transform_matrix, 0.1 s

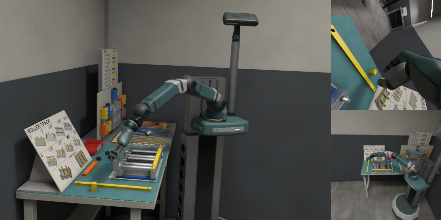R 473 -694 135, -19 -48 -86, 91 -42 3, 13, tips 15 27 124, 15 67 126, 7 43 74. Base. Camera 1890 -960 628, -93 32 -19, 32 95 4
matrix: 0.376 0.907 -0.191 0.473 0.769 -0.420 -0.482 -0.694 -0.517 0.034 -0.855 0.135; gripper: 0.013; thumb: 0.015 0.027 0.124; index: 0.015 0.067 0.126; middle: 0.007 0.043 0.074
base: 0.000 0.000 0.000

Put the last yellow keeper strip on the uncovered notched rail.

matrix: 0.378 0.907 -0.187 0.484 0.775 -0.421 -0.472 -0.697 -0.507 0.034 -0.861 0.132; gripper: 0.016; thumb: 0.015 0.024 0.124; index: 0.015 0.069 0.125; middle: 0.006 0.044 0.074
